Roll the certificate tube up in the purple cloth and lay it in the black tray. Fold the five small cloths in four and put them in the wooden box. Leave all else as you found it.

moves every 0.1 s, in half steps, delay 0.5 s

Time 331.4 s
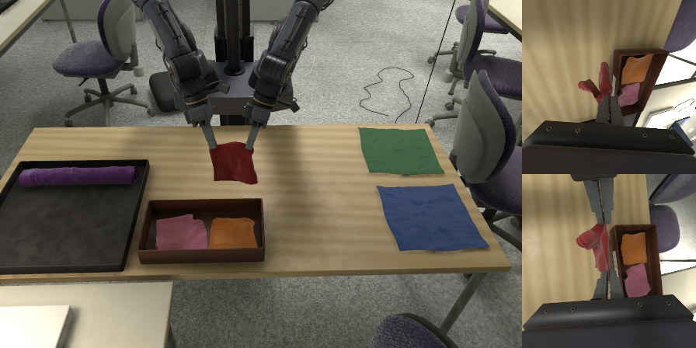C542 R467683481530590468502466406004e413592558 L492684482471590468502466406002e541594562

L499498502500498500500
hold
L499498502500500500500
hold
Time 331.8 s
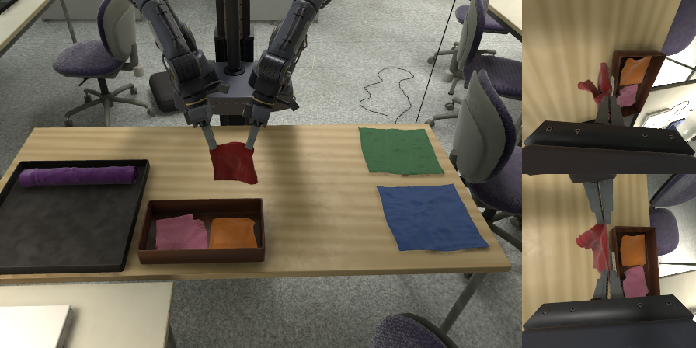C542 R467683481531590468504466406004e412592557 L492684482472590466504465406002e540593563

hold
hold
hold
R503498478492498500500 L502498480494500500500
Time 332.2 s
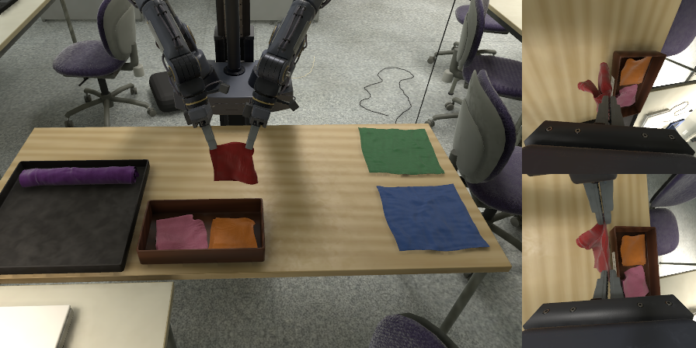C542 R467683481531590468504466406004e412592557 L492683482472590466504466406002e540592563

R506498454485498500500 L506498454485500500500
R511498430479500500500 L511498430477500499500
R513498418473502498500 L513498418473500500500
R513496412471500497500 L515498412471500499500
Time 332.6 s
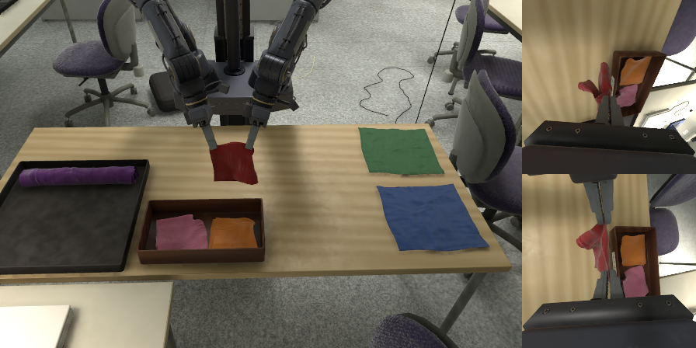C542 R467683481531590468504466406004e412592557 L492683482472590466504466406002e540593563

R514496410471500499500 L514498410471500499500
R513496412471500499500 L514496410471498499500
R515496412471500499500 L516496411471498499500
R514498410471500499500 L515498412471500499500
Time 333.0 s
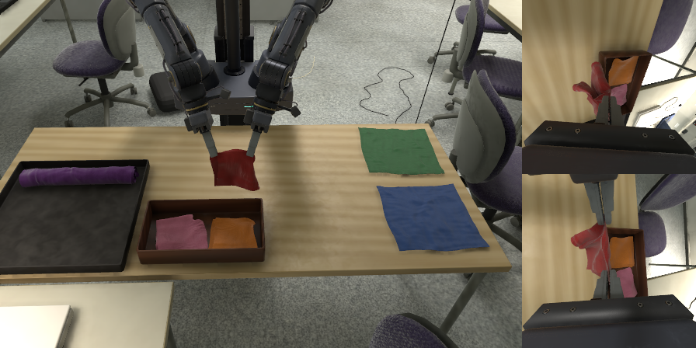C542 R469683470531586459504455411004e414595554 L494683471472585456504455411002e539595560

R515500412471500499500 L512500414471500499500
R513500412471500497500 L513500412473500498500
R512500409473500498500 L514500410473500498500
R512500409473500498500 L514500408473500500500
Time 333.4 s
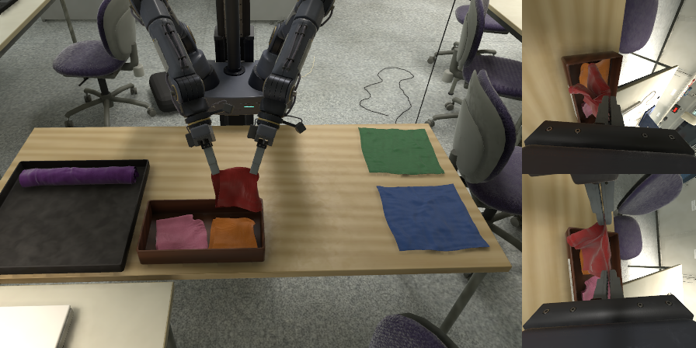C542 R472683451532575442504438422004e419601547 L497683451473575439504438422002e539601553

R513502412473500500500 L513502412473500500500
R516500411473500500500 L513500412473500500500
R515500412473500498500 L511500413473500500500
R508500435480502498500 L510502436479498500500
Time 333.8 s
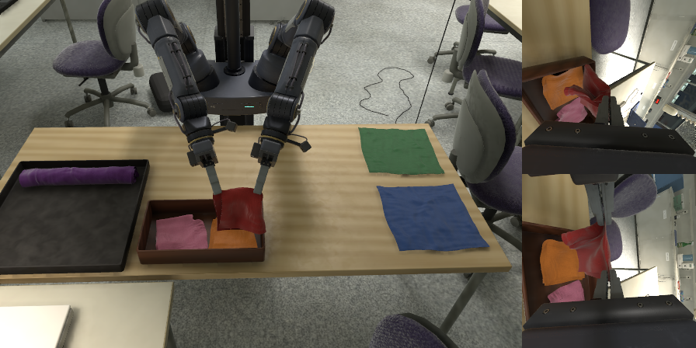C542 R475683431533562429503424435004e424611538 L500683432474562426502424435002e538611544

R502500461485502500500 L508500461485498500500
R501496484492500500500 L503496484
R500498494496500499500 L502498494
hold
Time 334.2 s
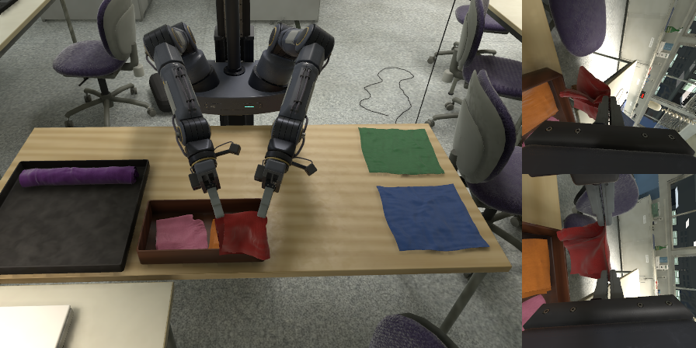C542 R478684414533549420503414448004e429627530 L502684415474549417502414448002e539627535

hold
hold
hold
hold
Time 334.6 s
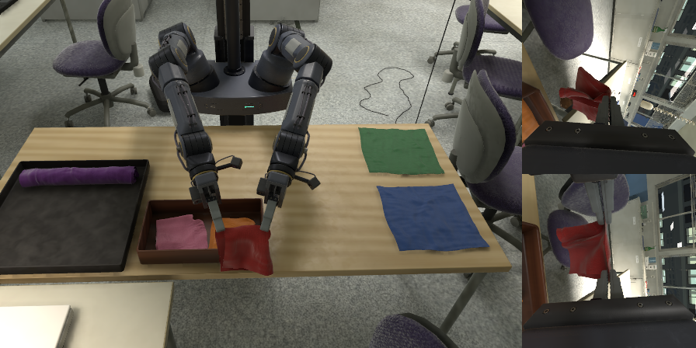C542 R479685404533540415502409458004e432641525 L504685405474540412502409458002e538640531

hold
R500496506 L496496505
hold
hold
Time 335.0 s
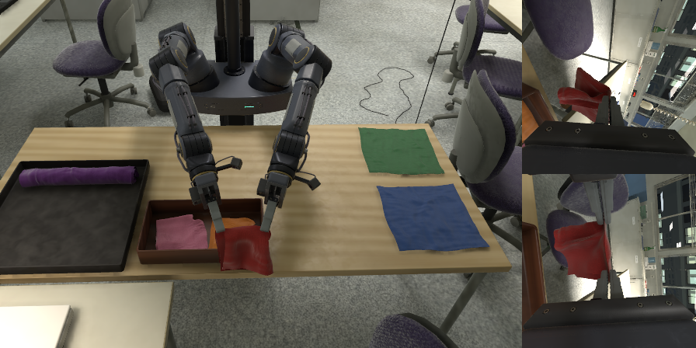C542 R479685404533540415502409458004e432642525 L504685405474540412502409458002e538641530

hold
hold
hold
R499498504
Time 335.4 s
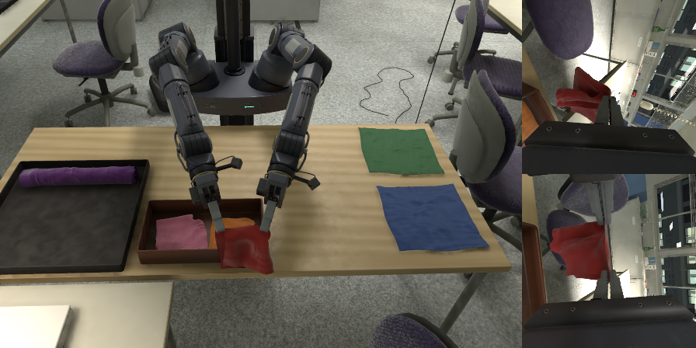C542 R479684404533540415502409458004e432642525 L504684405474540412502409458002e538641531

hold
hold
hold
hold
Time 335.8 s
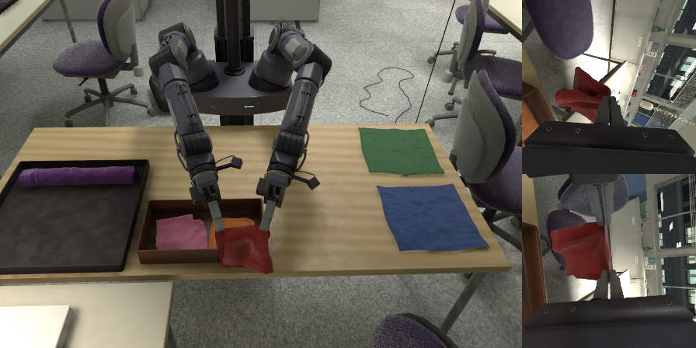C542 R479684404533540415502409458004e432641525 L504684405474540412502409458002e538641531

hold
hold
hold
hold
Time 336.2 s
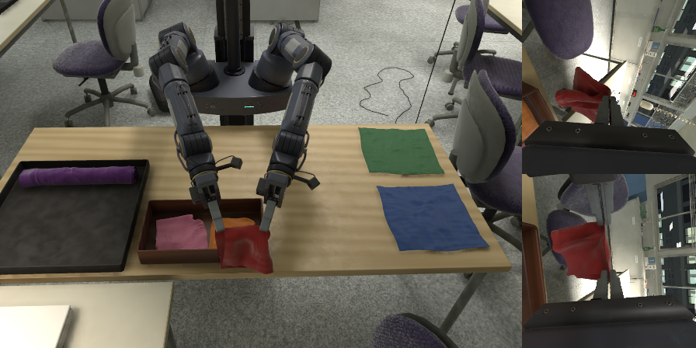C542 R479684404533540415502409458004e432641525 L504684405474540412502409458002e538641531

R499510502 L499512502
R500526500 L500526500
R499540497 L501540498
R498546499 L499544497
R496546507502500501500 L496544505502500501500
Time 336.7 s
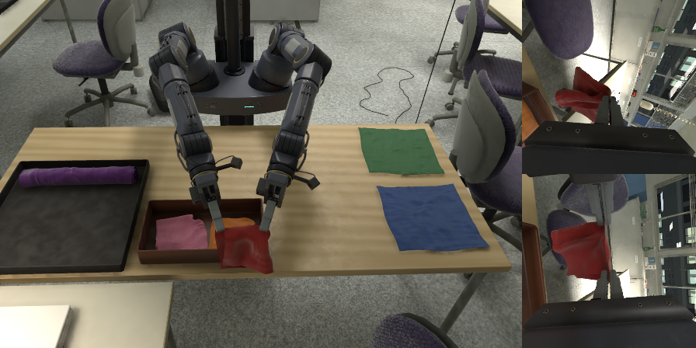C542 R479684404533540415502409458004e432641525 L504684405474540412502409458002e538641531

R493538517506500500500 L491538516506500500500
R488526530513500500500 L487528529511500499500
R483522541516500501500 L481522540515500500500
R481520546518500502500 L479518546518500502500
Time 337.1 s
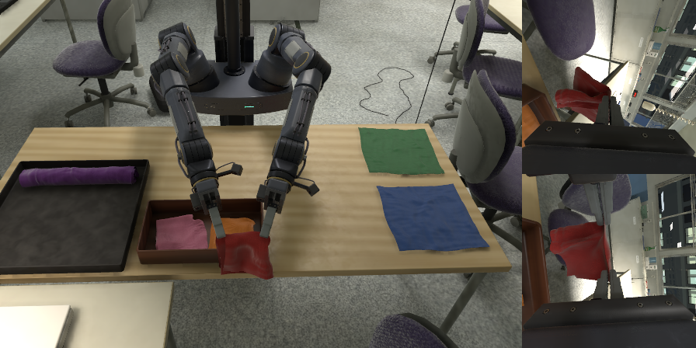C542 R479691403533540415502409458004e432646525 L504691404474540412502409458002e538645530

R481520548518500502500 L479520548521500500500
R481520548519500500500 L481520548521500500500
R481520548521500500500 L482520549519500500500
R484520550523500501500 L486520550521500500500
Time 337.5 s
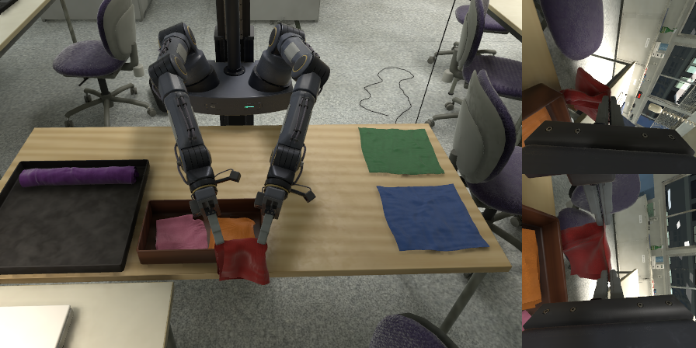C542 R478698405533544417502411454004e431647524 L503698407474544414502411454002e537646529

R490520551523500501500 L488520551525500501500
R493520550525500501500 L491518549525500501500
R493520550527500502500 L491520549525502500500
R493520550527500502500 L493520550525502500500
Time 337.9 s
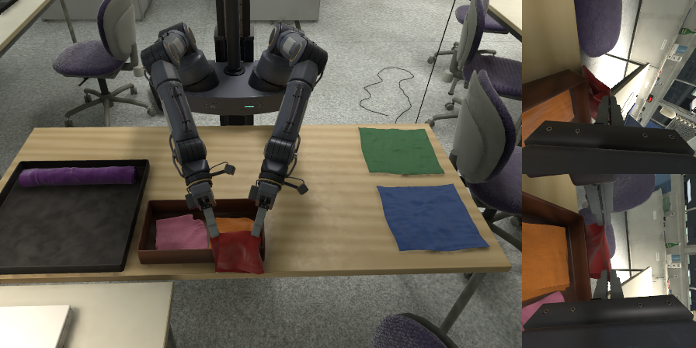C542 R473703416533556424502419441004e426637526 L498703417474556422503419441002e535637531

R495520551525500501500e495490503 L495520551525500501500
R495522549523500501500e497494501 L495522551525500501500
R495524549523500501500e496498501 L495526549525500501500e494498500
R496528545523500501500e494504498 L496528545521500500500e494502498
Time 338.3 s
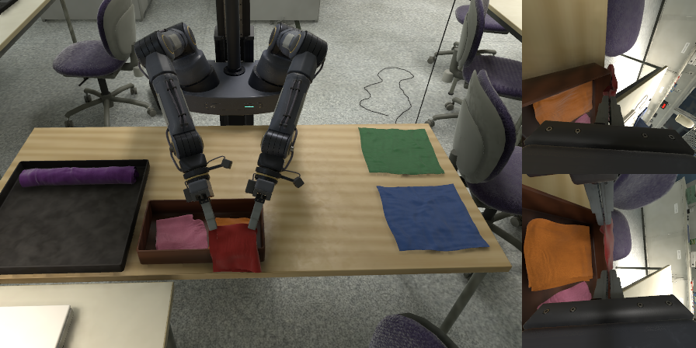C542 R471708426532569435503430428004e423632528 L496708427473568432503430428002e534631533

R497528543521500500500e497506497 L497528543519500500500e499504497
R498532546519500500500 L499530544521500500500
R497530543518500502500 L499530542518500502500
R499522531515500500500 L498522533515500500500
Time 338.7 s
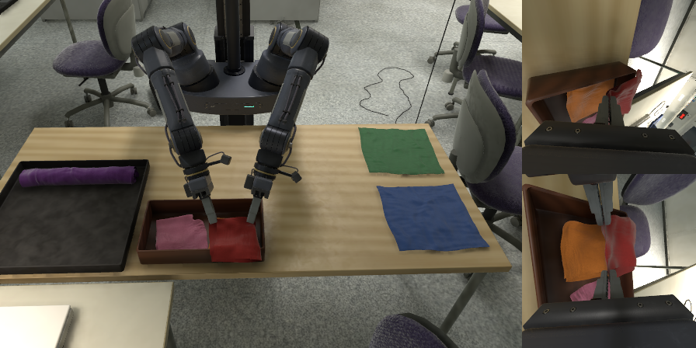C542 R470712435532578446503443418004e421628529 L495712436473578444503443418002e535628534

R500514521508498500500 L499514523508500500500
R498506512 L498506512504500499500
R500500506502500501500 L500502506502500501500
hold
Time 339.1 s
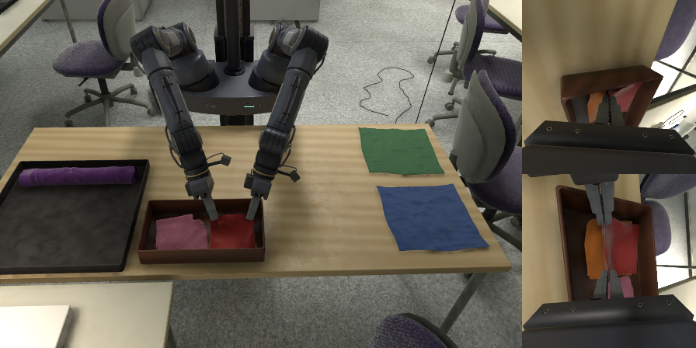C542 R469719444531586459503456410004e420628529 L494718445472586456504456410002e535628534

hold
hold
hold
hold
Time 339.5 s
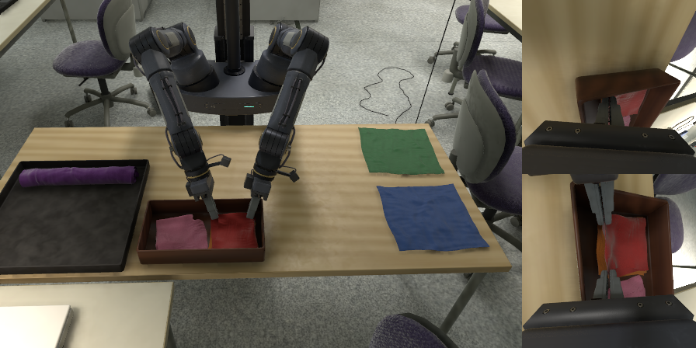C542 R469722449531588465504462407004e419629529 L494722450472589463504463407002e535629534

R499500502
L502498501
hold
R500498500
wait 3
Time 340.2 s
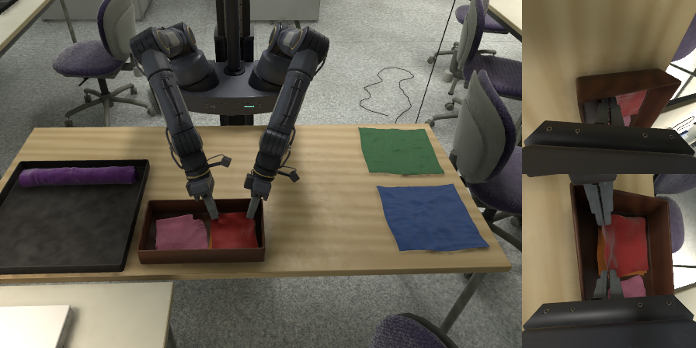C542 R469722449531589466504463407004e420629529 L494722450472589463504463407002e535629534

R499498502500500500514 L499498502500500500516
R499496502 L499496502
hold
R499494502 L499494502
R500492506 L501492504
R501486509 L500486508
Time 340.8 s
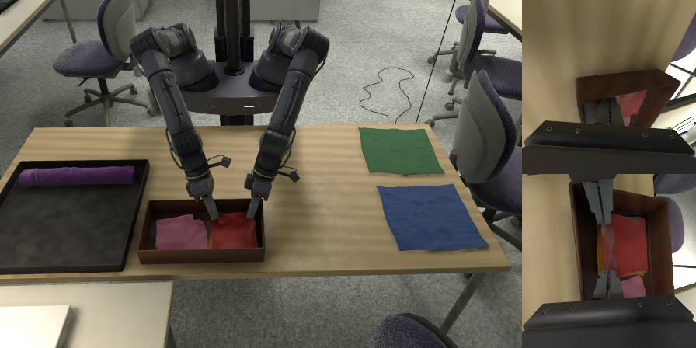C542 R469722449531589466504463407004e420629528 L494722450472589463504463407002e536629534

R500478513 L500480513
R499470516 L499472516
R498458518 L498458518500500500503
R499448516500500500508 L499446516500500500508
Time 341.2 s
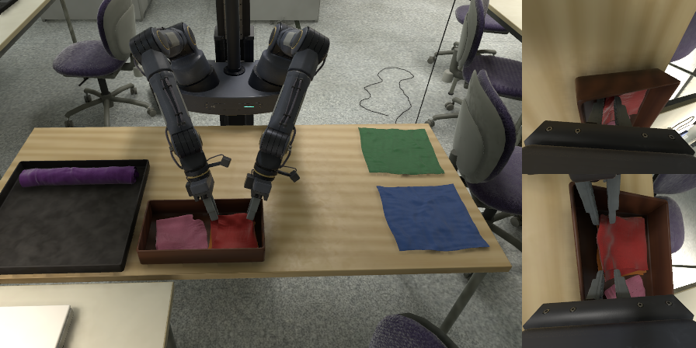C542 R469722449531589466504463407018e420629529 L494722450472589463504463407018e535629534

R500438515 L500438515
R500436513500500500516 L500436513500500500510
R501434511 L498434512
R499436510500500500506 L499436510500500500506
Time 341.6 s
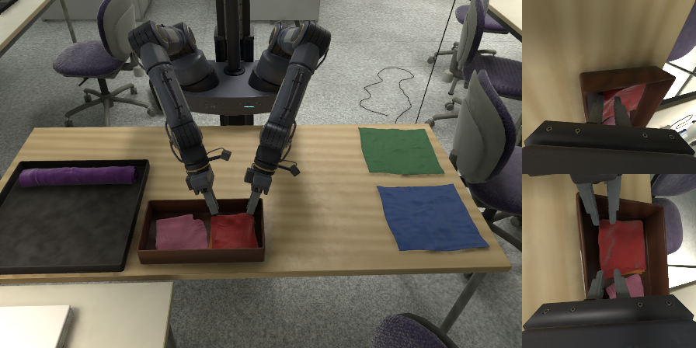C542 R469718451531589466504463407018e419625530 L494718452472589463504463407018e536625536

R499444510 L500444508
R500456508 L500456508
R500474506 L498474506
R501488504 L499486504
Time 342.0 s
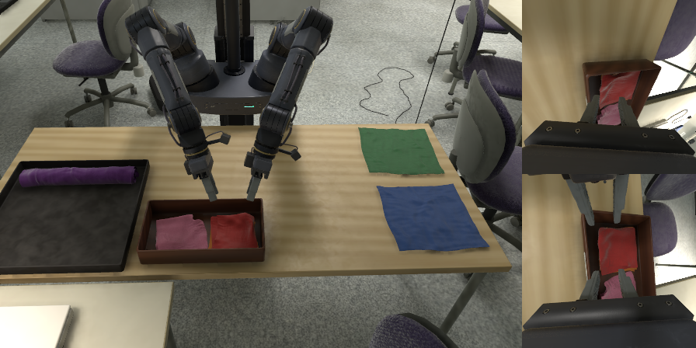C542 R469705454531589466504463407034e417617535 L494705455472589463504463407034e537617540

R499496502
hold
hold
R499498502
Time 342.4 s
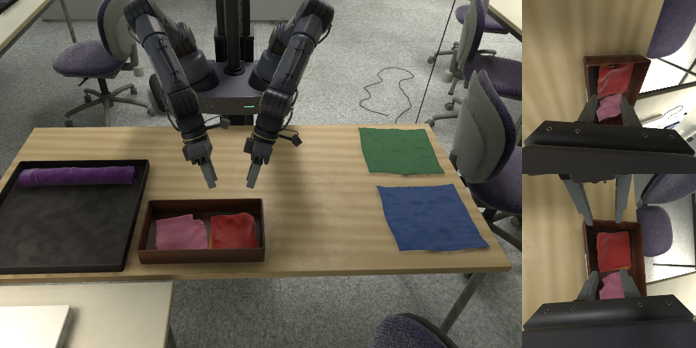C542 R469695455531589466504463407040e416611539 L494695456472589463504463407040e538611544

hold
B500505500
B500515500
B500526500
B500537500
B500545500
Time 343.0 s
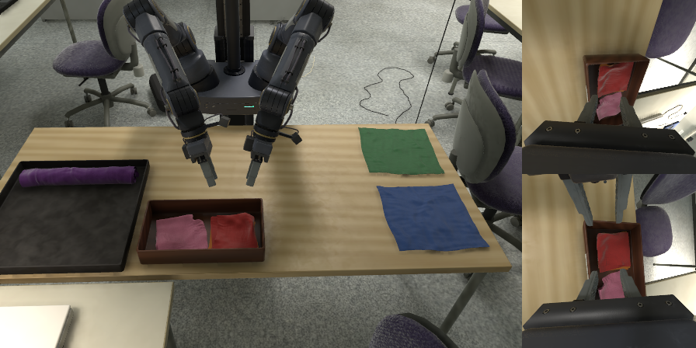C542 R469693455531589466504463407040e416610539 L494693456472589463504463407040e538610545

B500553500
B500560500
B500566500
B500568500
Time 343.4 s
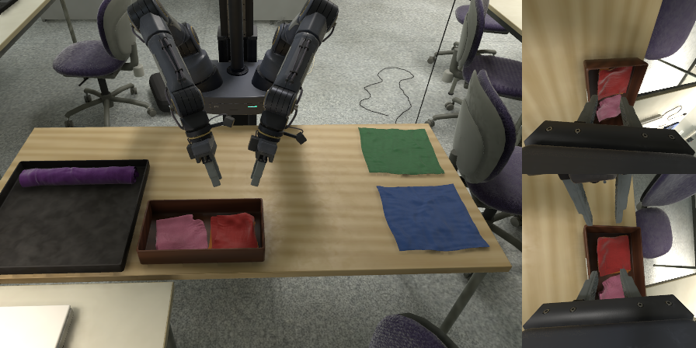C542 R474693456531589466504463407040e422610539 L499693457472589463504463407040e543610545

B500568500
B500570500
B500568500
B500564500
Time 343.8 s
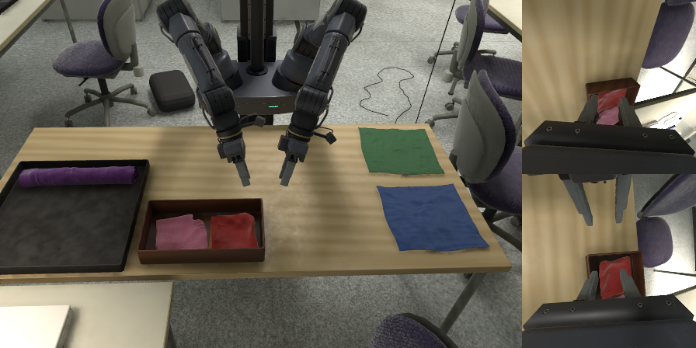C542 R495693456531589466504463407040e443610540 L520693458472589463504463407040e565610546

B500557500
B500551500
B500542500
B500532500
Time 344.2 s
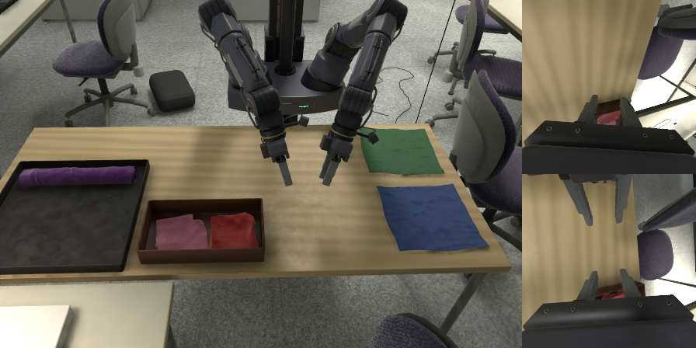C542 R521693458531589466504463407040e472610541 L546693459472589463504463407040e594610547

B500521500
B500511500
hold
hold
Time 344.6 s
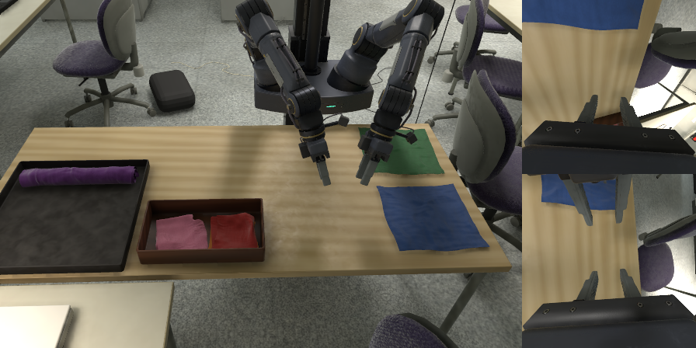C542 R549693459531589466504463407040e497610543 L574694460472589463504463407040e618610548

hold
hold
R500498525 L505498525
R497498549 L510498549501500498500
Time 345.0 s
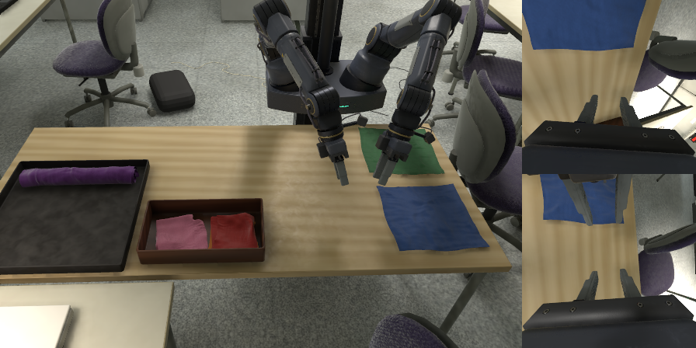C542 R560693459531589466504463407040e507610543 L585694460472588463504463407040e628610549

R496496572501502503500 L515496574
R496498585 L517498585503500497500
R498498594503500503500 L521498593
R495500589503500503500 L519498588503500497500
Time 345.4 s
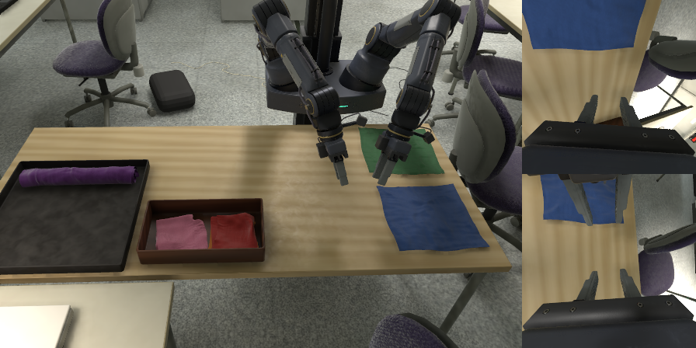C542 R559693459531589466504463407040e507610543 L584694460472589463504463407040e628610549

R497500570 L516498570
R498500547 L510500549
R500498525 L506500527
R498498512501500503500 L502500513
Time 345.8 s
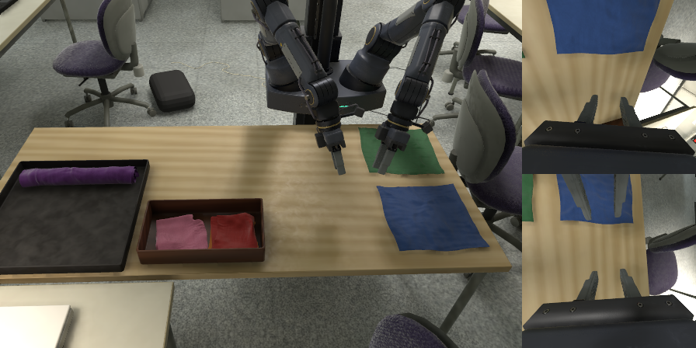C542 R559693472530589466503463407040e505601550 L587693474473589464504463407040e632602557

R498498506
R499498502500500500500
hold
hold
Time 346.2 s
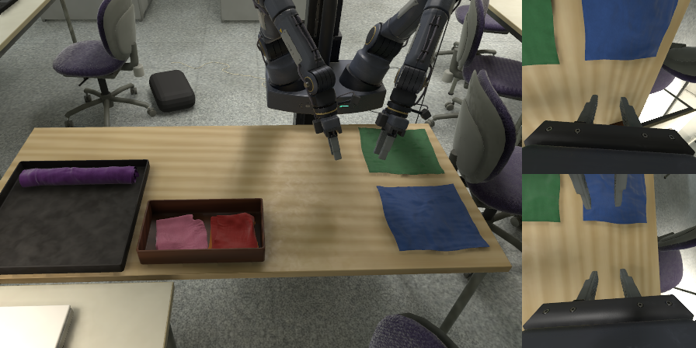C542 R558693486529590467504464407040e504594558 L590693487474590465503464407040e634595565

R512502514503502503500 L519502514503498497500
R526506531506502506500 L539506529506498495500
R540510546508500507500 L558508543508498494500
R546514552510502509500 L570512551511498491500
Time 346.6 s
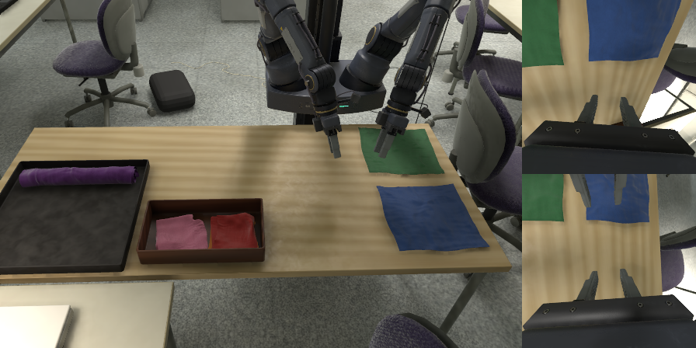C542 R558693488528590467504465406040e504594559 L590693490474590465503465406040e635594566

R550514555512502510500 L573514554513498492500
R549514557513502511500 L575514555513498492500
R547514557513502511500 L575512555513498492500
R549514557513502511500 L575512555514498490500
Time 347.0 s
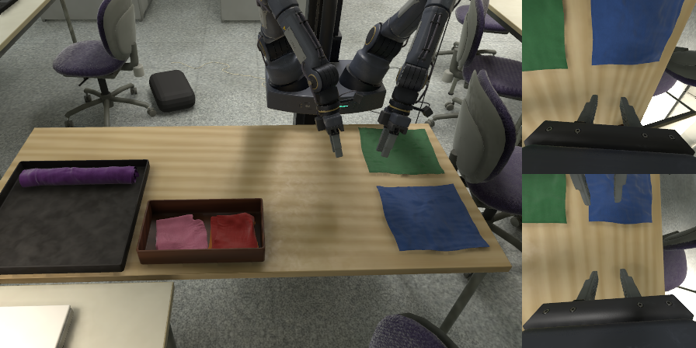C542 R560694491526592469504467406040e507593559 L594694492476591467504467406040e636593568

R547514557512502510500 L574512553511498491500
R547516557512502510500 L573514554511498491500
R545520556512502510500 L572516556513498492500
R543524557512502508500 L568520557514498490500
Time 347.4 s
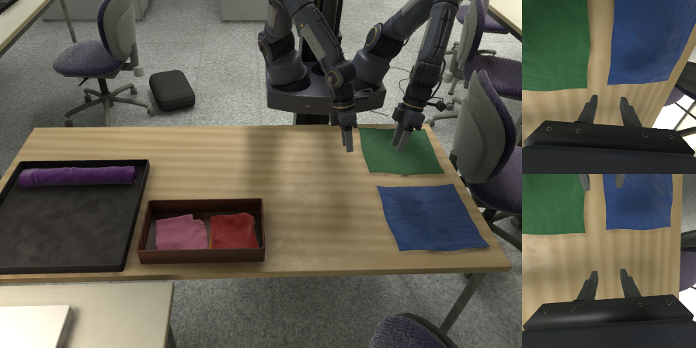C542 R570697502519595476505475403040e517592561 L609697503482595474503474403040e641591574

R539528556510502507500 L564526558511498491500
R537532556508502507500 L561530559511498493500
R533534554509500505500 L557536558511498493500
R533538554509500505500 L555542559509500492500
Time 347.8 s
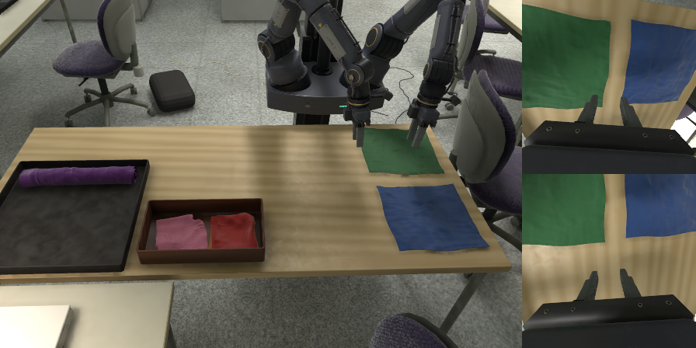C542 R580700514511598485505484401040e528593562 L625700514488598483503483402040e646590581

R531542554509500505500 L550546560508500494500
R530540551507500504500 L547542557508500494500
R520532542505500504500 L538534546508500494500
R512520529 L524522531
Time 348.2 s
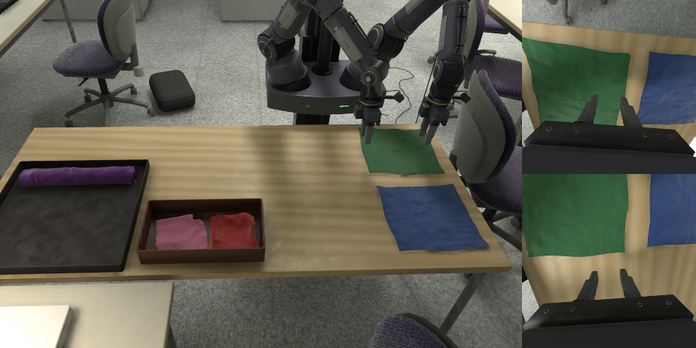C542 R589706525505600492504492400040e538595562 L639705526494599491504491400040e648589584

R505510516502500501500 L512512516
R504502508 L504504508501500498500
R501500503
hold
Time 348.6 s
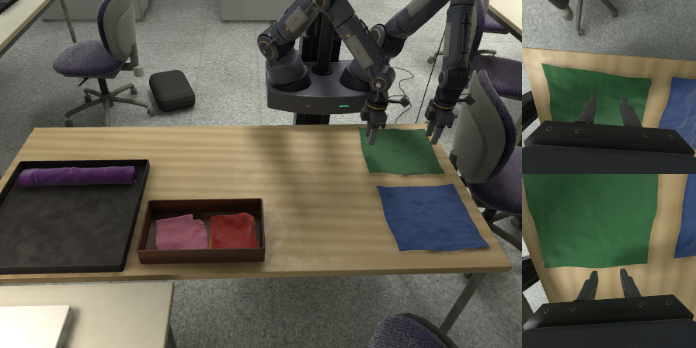C542 R595714535501600498504498400040e547600562 L649714537498600497504497400040e652591584

hold
hold
hold
R496500501 L496498501
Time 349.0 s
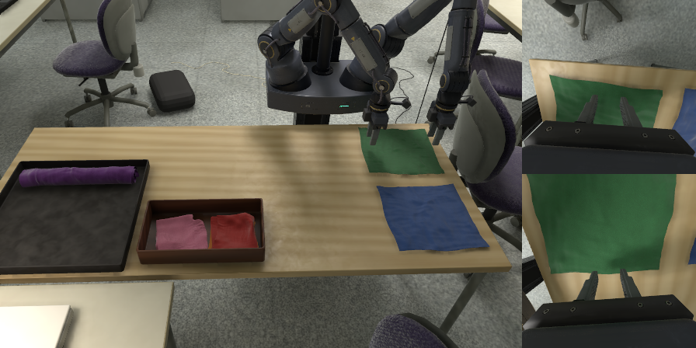C542 R598718540500600500504500400040e550601563 L654718542500600499504499400040e653592583

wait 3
R496524513500506500500 L497524503500506500500
R493550521500510500500 L495550503500510500500
R495552517 L495552503
R496536507 L496536501
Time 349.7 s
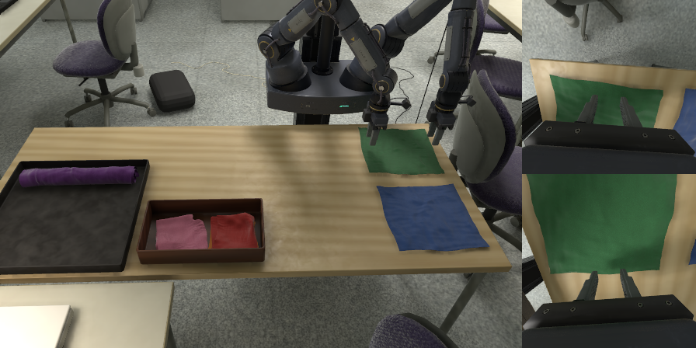C542 R598719540500600500504500400040e550602563 L653718542500600500504500400040e653592582

R497524503 L497522501
R497516501 L497514501
R500510500 L499508502
R499506502 L497506501
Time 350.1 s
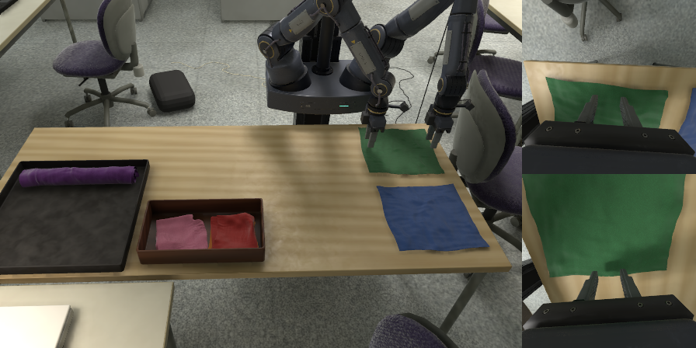C542 R598722542500600500501500400040e553604562 L653722542500600500501500400040e654595578

R499504502 L500504500
hold
hold
R497504501500500500490 L497502501500500500490
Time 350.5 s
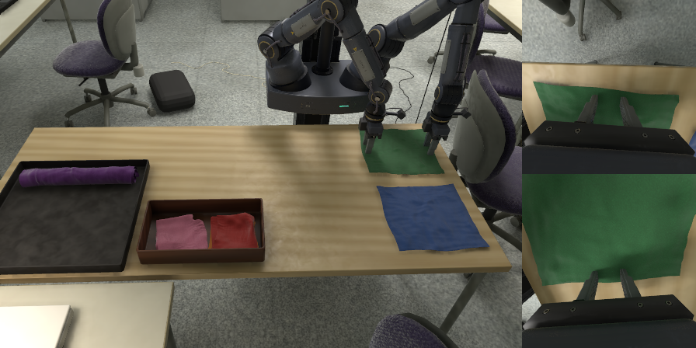C542 R597730543500600500500500400040e556607561 L653730542500600500499500400040e654599573

hold
hold
hold
L499504502
hold
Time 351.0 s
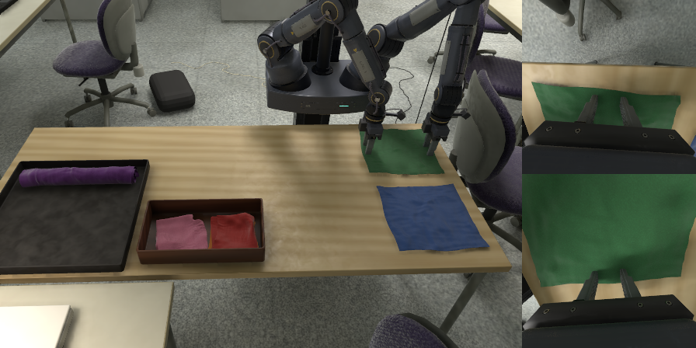C542 R597731543500600500500500400040e556608561 L653731542500600500499500400040e654599572

R497504501500500500492 L499502502500500500490
L499502502500500500490
hold
hold
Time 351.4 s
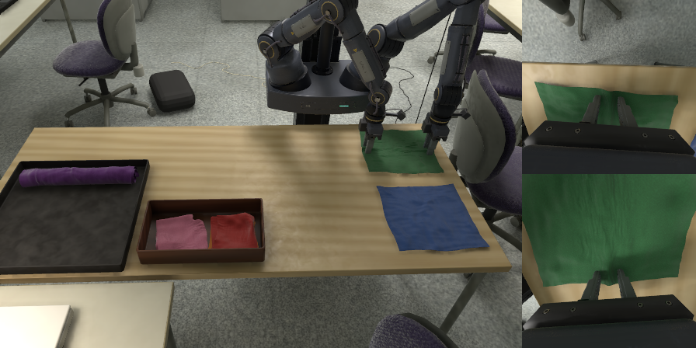C542 R597731543500600500500500400030e556608561 L653731542500600500499500400030e654599572

R497504503500500500490 L499504502500500500492
hold
hold
hold
R497504501500500500494 L497502501500500500493
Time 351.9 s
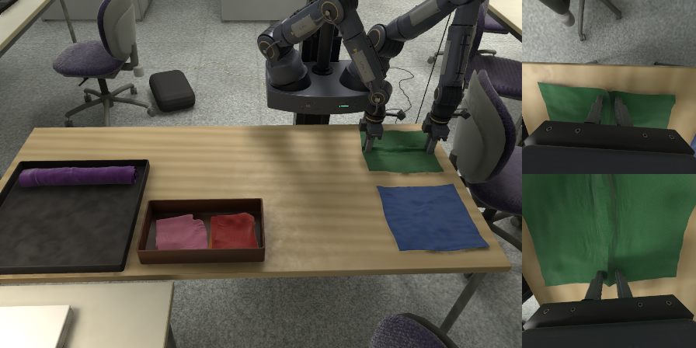C542 R597731543500600500499500400022e556608561 L653731542500600500499500400021e654599572

R497504501500500500494 L497502501500500500493
R497504501500500500495 L499504502500500500495
hold
hold
